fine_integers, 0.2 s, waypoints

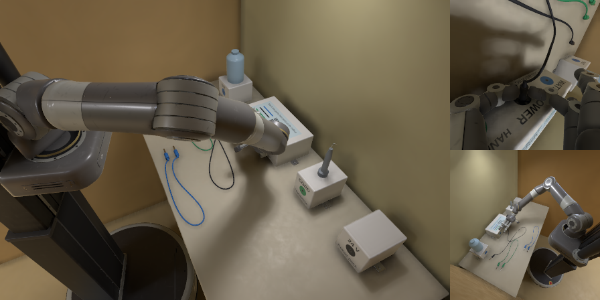R 611 232 51, -4 74 -67, -30 63 72, 13, tips 0 -21 159, 30 95 176, 0 15 160, -30 95 176. Base. Camera 442 -551 816, 5 69 -72, 99 -11 -3
61053,23228,5104,-4475,27568,12353,1292,0,-2123,15853,3034,9489,17630,0,1499,16040,-3034,9479,17597,0,0,0

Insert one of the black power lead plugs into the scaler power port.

61052,23233,5066,-4479,27569,12345,2751,0,-2646,15755,3034,11252,16656,0,2347,15989,-3034,11497,16471,5,0,-1
